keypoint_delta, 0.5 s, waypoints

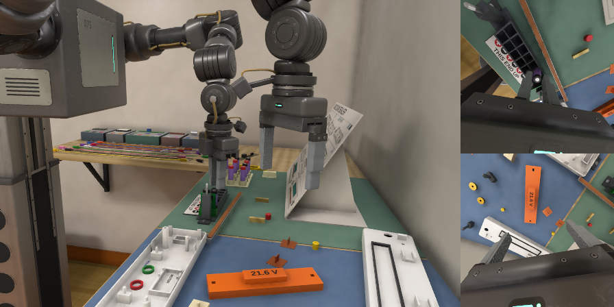R 97 145 508, 0 100 0, -47 0 88, 110. L -25 254 770, -1 100 1, 58 1 -82, 21. Camera 337, 1 23 97, 100 -3 0

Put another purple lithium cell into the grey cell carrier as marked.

R500500501 L515467604519499502485500493
